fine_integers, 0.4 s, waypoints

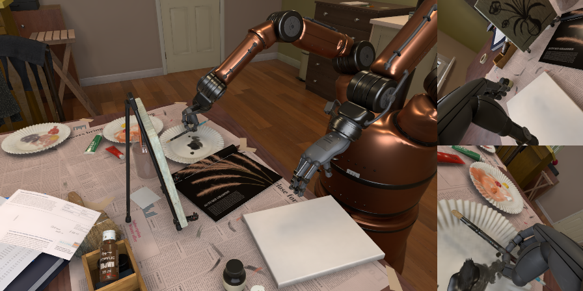R 629 -317 792, 7 2 -100, 20 -98 -1, 0, tips 15 29 90, 16 45 92, 6 37 54, -8 35 48. L 557 207 902, 0 0 -100, -100 0 0, 81, tips 13 10 103, 18 -89 104, 3 -89 105, -11 -90 102. Camera 977 580 1315, -39 -76 -52, -88 47 -1
62858,-31694,79228,-31111,-3215,-1056,0,1482,2908,9025,1626,4494,9202,557,3750,5382,-832,3504,4832,55718,20743,90185,22214,-22211,-4,8060,1259,1026,10333,1776,-8897,10428,338,-8947,10526,-1057,-9014,10208

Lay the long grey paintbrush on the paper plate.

62852,-32136,77028,-31123,-3206,-1078,2,1476,3303,8824,1578,4142,8937,559,3752,5373,-832,3407,4905,55693,20765,90216,22216,-22211,-2,8060,1259,1026,10333,1776,-8897,10428,337,-8946,10526,-1058,-9014,10208
